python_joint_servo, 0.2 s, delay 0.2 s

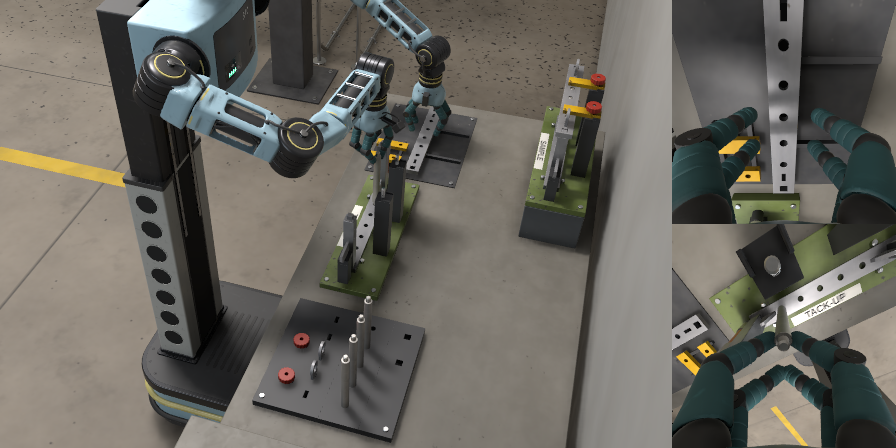R joints 64 -1 -81 82 -117 97 18, 396 90 158, 0 -3 -100, -46 -89 2, 9, tips 19 -13 130, 19 12 131, -19 5 128, -19 -5 128. L joints 55 62 -80 83 -104 67 22, 466 386 50, 0 0 -100, 100 -1 0, 50, tips 18 33 131, 19 -33 131, -19 -33 131, -19 33 131. Torso joints 808. Base. Camera 779 -1359 1319, -23 70 -68, 95 31 0
right.servo_j([1.118, -0.024, -1.416, 1.438, -2.050, 1.685, 0.307])
right.gripper.move(0.009)
right.move_thumb(0.019, -0.013, 0.130)
right.move_index(0.019, 0.012, 0.131)
right.move_middle(-0.019, 0.005, 0.128)
right.move_ring(-0.019, -0.005, 0.128)
left.servo_j([0.962, 1.089, -1.405, 1.457, -1.815, 1.166, 0.386])
left.gripper.move(0.050)
left.move_thumb(0.018, 0.033, 0.131)
left.move_index(0.019, -0.033, 0.131)
left.move_middle(-0.019, -0.033, 0.131)
left.move_ring(-0.019, 0.033, 0.131)
torso.move(0.808)
base.move(0.000, 0.000, 0.000)

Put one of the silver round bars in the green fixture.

right.servo_j([1.107, -0.026, -1.431, 1.425, -2.062, 1.665, 0.303])
right.gripper.move(0.000)
right.move_thumb(0.019, 0.005, 0.121)
right.move_index(0.019, -0.017, 0.114)
right.move_middle(-0.019, -0.016, 0.115)
right.move_ring(-0.019, 0.015, 0.116)
left.move_ring(-0.019, 0.034, 0.131)
